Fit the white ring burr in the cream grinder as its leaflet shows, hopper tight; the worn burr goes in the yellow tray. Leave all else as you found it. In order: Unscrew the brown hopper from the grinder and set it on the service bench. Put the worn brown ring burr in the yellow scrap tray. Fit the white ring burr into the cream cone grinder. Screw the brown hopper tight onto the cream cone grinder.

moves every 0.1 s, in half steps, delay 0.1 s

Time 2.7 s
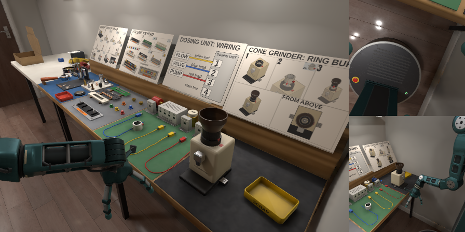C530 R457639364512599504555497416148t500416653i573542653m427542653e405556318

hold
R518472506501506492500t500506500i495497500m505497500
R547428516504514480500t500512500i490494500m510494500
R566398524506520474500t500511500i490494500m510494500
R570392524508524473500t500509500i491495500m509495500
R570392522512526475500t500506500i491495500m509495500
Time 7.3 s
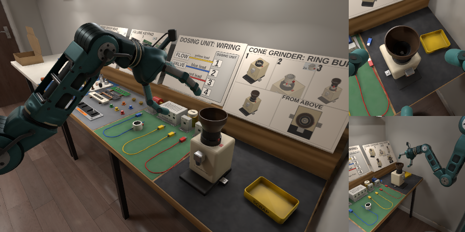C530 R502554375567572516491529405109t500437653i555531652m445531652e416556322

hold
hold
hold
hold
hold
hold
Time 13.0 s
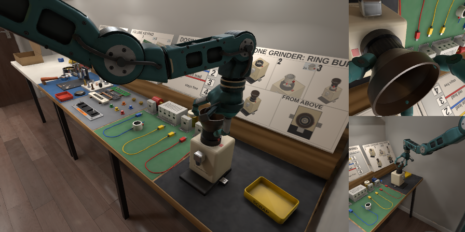C530 R527579386477581554471442576081t500448652i540523652m459524652e474518344

Ri470484490m530486491
Rt500521497i469483489m531486491
Ri469483489m531486491
Rt500512499i482490496m518492497
Rt500501500i498499500m502499500
Rt500499500i501500500m499500500
Rt500498500i501500500m499501500
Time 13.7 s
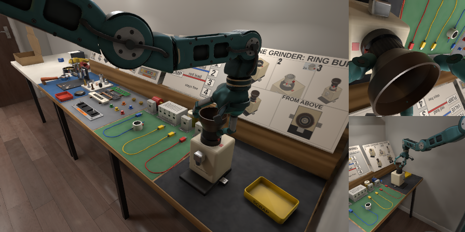C530 R527579386470581550458442570082t500448652i541524653m458524653e477514345

Rt500497500i500500499m499501500
Rt500497500i499499500m498501500
R504498498500500500500t500493500i505503500m492504500
Rt500496500i505503499
Rt500498500i505503499
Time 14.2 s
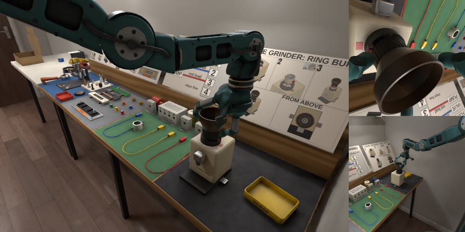C530 R528579385470581550459442570092t500443652i547527653m455526653e477514345

Ri502501499
R501500503500516500500
R497500501500546500500i499500500
R491502499502570501500
R491500499503588499500
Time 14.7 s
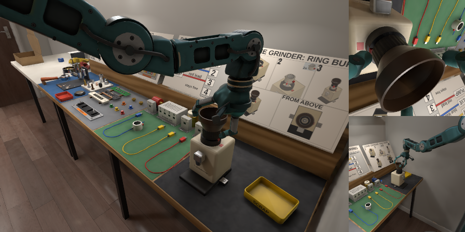C530 R529579385478581554469442575101t500441652i551530652m450529653e475518344

R492500502503600499500
R491502503503606499500
R492502504504606501500
R495502504503608499500
R497502505502608501500
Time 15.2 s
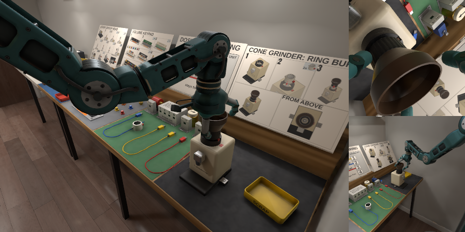C530 R528579385530580552539440569100t500441652i551529652m449529653e459536341

R497500505502608501500
R499500504500608500500
R502500504499610502500
R502500504501608503500
R502498504501608503500
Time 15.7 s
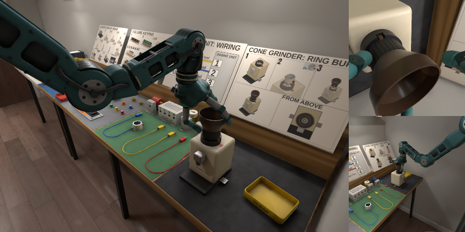C530 R529579385560580502580440504100t500441652i551529652m449529653e454536349

R502498504501608503500
R503498502502602501500
R502500501502596501500
R500500500502578501500
R500498500503542499500
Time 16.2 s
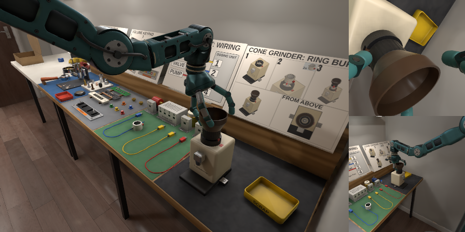C530 R529579385536581453549441436100t500441652i551529652m449529653e464519361

hold
R498502499500500500500
hold
R500500500
Rt500504500i495497500m504498500
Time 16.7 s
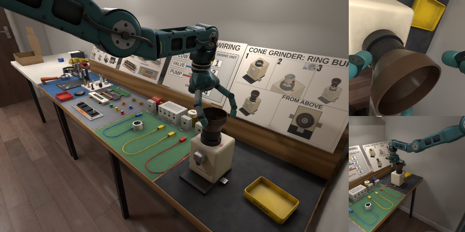C530 R528579385526581447537441428100t500441652i551529652m449529653e467513363

Rt500510500i491495500m508495500
Rt500511500i489494500m510494500
Rt500510500i490494500m510494500
Rt500501500i497498500m504498499
Rt500510499i487493498m514492498
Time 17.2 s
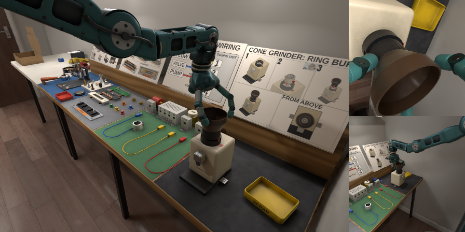C530 R528579385527581447537441428084t500450653i542524652m456526653e467514363

Rt500519496i477487494m525485493
Rt500523495i473484492m529483492
R500498500500486500500m529483492
R498498499498450499500
R497498498498420499500
R495498497497408498500
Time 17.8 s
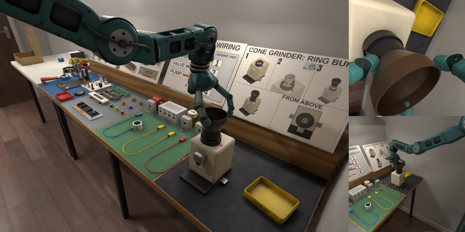C530 R528579385534581453548442434080t500451652i540523652m456525652e465519360

R498500496498406496500
R499500494498404496500
R499500494498404496500
R500500493499406494500
R502500494499404494500
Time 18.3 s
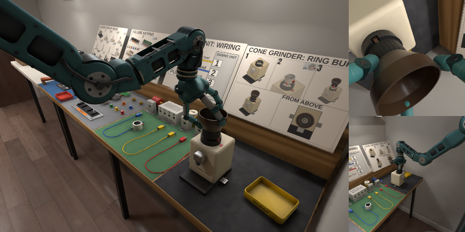C530 R528579385559580497580441494081t500451652i541523652m457525652e455535350

R503500492499404494500
R504500493501404496500
R506500495499404497500
R508500496499404497500
R509498497501406498500
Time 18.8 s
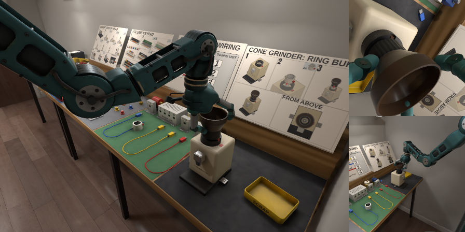C530 R528579385540580544555440559081t500451652i541524652m457525652e457537342

R509498497501404498500
R510498500499404497500
R510498500499404497500
R511498502501404498500
R509498501501416498500
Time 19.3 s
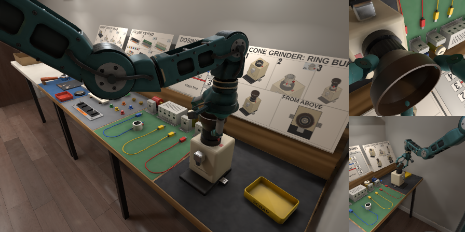C530 R527579385491581558489441580080t500451652i541524652m457525652e470526342

R507498500501452498500
hold
R504498501m528482492
Rm528482492
Rt500514498i482490496m519488496
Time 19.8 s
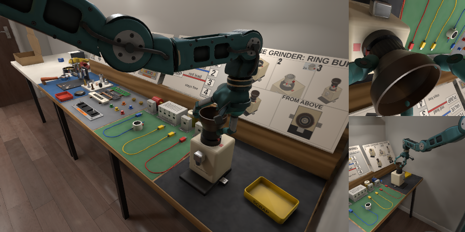C530 R527579385470581550458442570080t500451652i541524652m457525652e476515344

Rt500503500i496498500m505497500
Rt500499500i501500500m499500500
Rt500499500i501501500m499501500
Rt500498500i501501500m499501500
Rt500498500i501501500m498501500
Rt500494500i506503500m495503500
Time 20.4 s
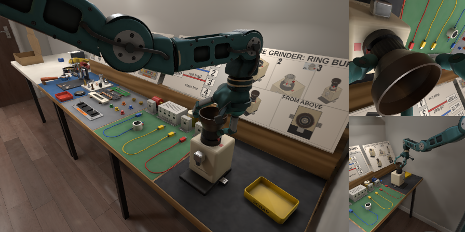C530 R528578385470581550459441570086t500449652i544525653m455526653e476515344

Rt500493500i508505500m494503500
Rm496502500
Ri503502500
R499500502500512500500i500500499
R497500501500548500500i499499500
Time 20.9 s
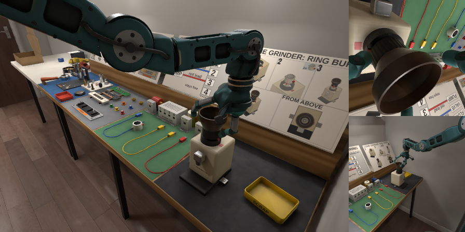C530 R528578385470581551459441570101t500442652i552530653m450529653e477515344

R496502499502582501500
R494502498503600499500
R493500500503604499500
R492502502504606501500
R493502503504608501500
